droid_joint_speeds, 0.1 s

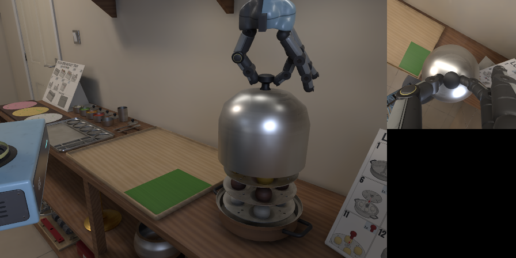R joints -10 13 -18 110 21 51 22, 671 -9 1208, 18 18 -97, 74 -67 1, 31, tips 0 -28 175, 30 102 174, 0 26 177, -30 95 177. Torso joints 566. Camera 260 -597 1328, 34 88 -34, 93 -37 -1

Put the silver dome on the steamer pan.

[0.08, 0.20, 0.08, 0.19, 0.19, -0.34, -0.23, 0.89, 0.000, 0.000, 0.000, 0.000, 0.000, 0.000, 0.000, 0.000, 0.000, 0.000, 0.000, 0.000, 0.000]
